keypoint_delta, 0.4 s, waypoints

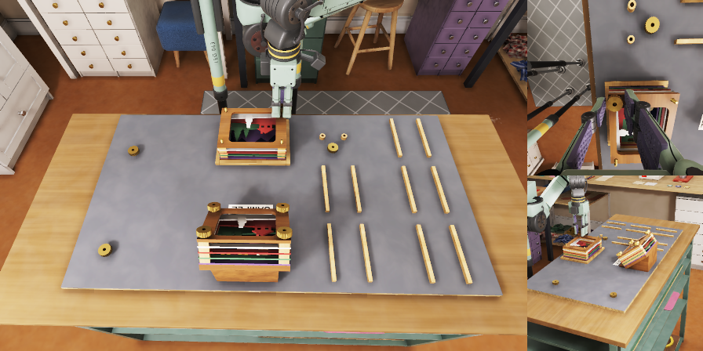R 34 551 543, 0 100 0, -4 0 -100, 30. Base. Camera 1508, -2 85 53, 100 2 0

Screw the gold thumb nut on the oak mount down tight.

R500500500497500485502500515 B500500500
